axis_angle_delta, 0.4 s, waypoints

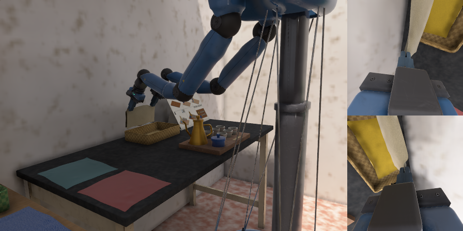R 743 -105 1009, 55 1 -84, 84 -1 55, 2. L 745 90 1010, 55 -1 -84, -84 1 -55, 2. Base. Camera -401 1197 1255, 59 -78 -18, -80 -60 -3

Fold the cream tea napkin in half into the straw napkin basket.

right position: -0.1 0.1 0.0; rotation: -0.89 -0.37 -0.28 0.2; gripper: 0.0
left position: 0.0 0.2 0.0; rotation: -0.72 -0.68 0.16 0.1; gripper: 0.0
base: 0.0 -6.9 -0.1
